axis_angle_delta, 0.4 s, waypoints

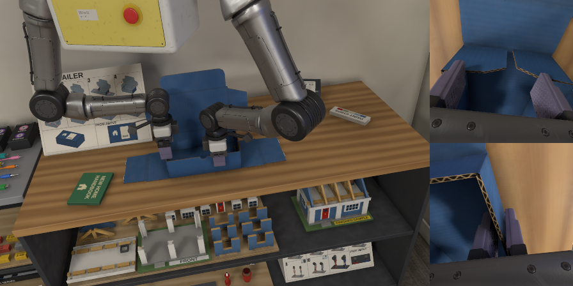R 131 -144 48, 1 0 -100, -94 -35 -1, 14. L 125 38 85, -1 0 -100, 94 35 -1, 88. Base. Camera -807 -489 824, 77 29 -58, 29 -95 -9

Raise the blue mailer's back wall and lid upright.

right position: 0.8 -1.8 6.0; rotation: -0.06 0.03 -1.00 6.2; gripper: 1.4
left position: 0.2 0.1 -0.7; rotation: 0.46 -0.88 -0.09 0.6; gripper: 8.8
base: 0.0 0.0 0.0
